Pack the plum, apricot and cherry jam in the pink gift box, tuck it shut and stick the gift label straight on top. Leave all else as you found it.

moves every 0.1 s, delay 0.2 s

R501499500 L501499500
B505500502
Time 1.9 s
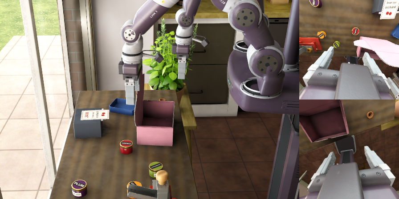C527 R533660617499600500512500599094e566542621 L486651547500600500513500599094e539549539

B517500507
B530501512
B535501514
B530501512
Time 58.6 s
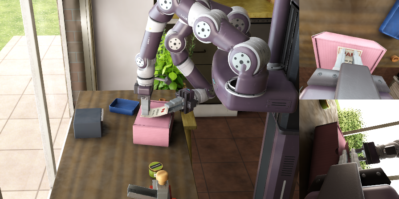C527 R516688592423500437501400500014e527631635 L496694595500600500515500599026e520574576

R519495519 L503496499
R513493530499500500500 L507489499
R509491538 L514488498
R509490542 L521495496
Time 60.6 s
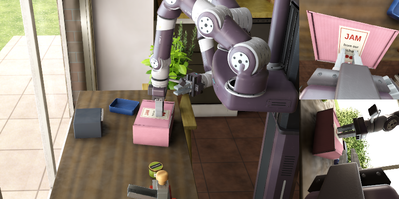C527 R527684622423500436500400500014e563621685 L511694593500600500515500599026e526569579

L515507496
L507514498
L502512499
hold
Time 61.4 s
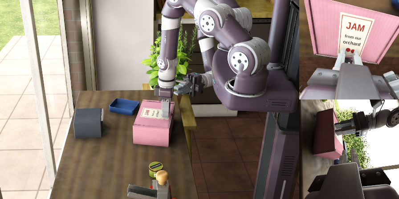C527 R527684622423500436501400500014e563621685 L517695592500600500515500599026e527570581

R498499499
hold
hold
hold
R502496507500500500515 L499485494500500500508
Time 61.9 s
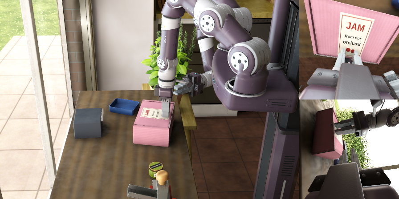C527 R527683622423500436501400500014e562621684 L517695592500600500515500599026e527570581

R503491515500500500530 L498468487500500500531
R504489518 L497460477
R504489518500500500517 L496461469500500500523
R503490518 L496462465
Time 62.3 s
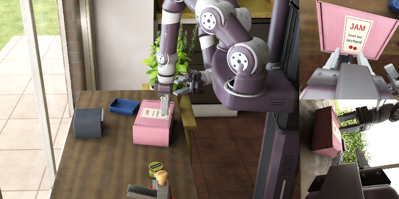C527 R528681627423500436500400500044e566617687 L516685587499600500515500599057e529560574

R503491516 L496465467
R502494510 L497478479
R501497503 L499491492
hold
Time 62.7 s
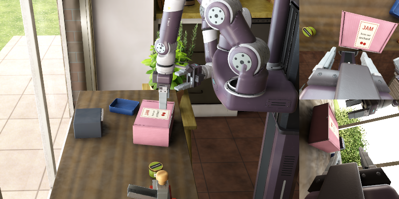C527 R529677634423500436500400500060e570612690 L514671575499600501515499599080e533548561

hold
hold
hold
R501499498
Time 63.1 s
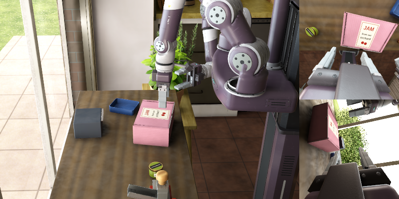C527 R529677634423500436500400500060e570612690 L514671575500600500515500599080e533548561

hold
hold
hold
hold
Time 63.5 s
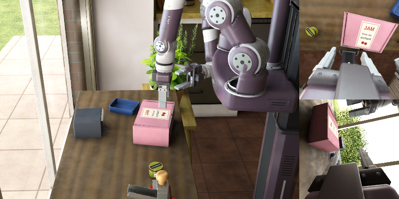C527 R529677634423500436500400500060e570612690 L514671574500600500515500599080e533548561

hold
hold
hold
hold
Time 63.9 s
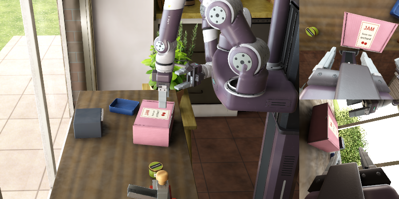C527 R529677634423500436500400500060e570612690 L514671574500600500515500599080e533548561

hold
hold
hold
hold
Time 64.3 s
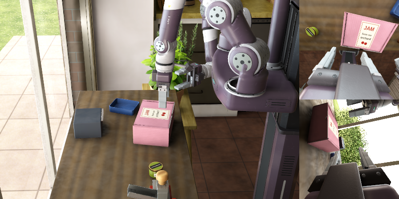C527 R529677634423500436500400500060e570612690 L514671574500600500515500599080e533548561

done
